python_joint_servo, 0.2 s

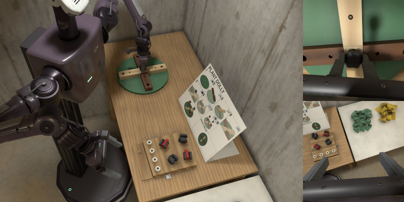R joints 80 113 -53 143 -62 14 -72, 390 -312 445, 60 24 -76, 40 -91 3, 110. L joints 54 108 -113 117 -33 -12 118, 159 470 70, 0 0 -100, -48 88 0, 35. Torso joints 872. Base. Camera 650 -731 1393, -21 58 -79, 93 37 3
right.servo_j([1.396, 1.974, -0.920, 2.501, -1.090, 0.251, -1.249])
right.gripper.move(0.110)
left.servo_j([0.946, 1.891, -1.972, 2.043, -0.572, -0.213, 2.060])
left.gripper.move(0.035)
torso.move(0.872)
base.move(0.000, 0.000, 0.000)

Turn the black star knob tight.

left.servo_j([0.871, 1.886, -1.918, 2.048, -0.541, -0.205, 1.617])
left.gripper.move(0.000)
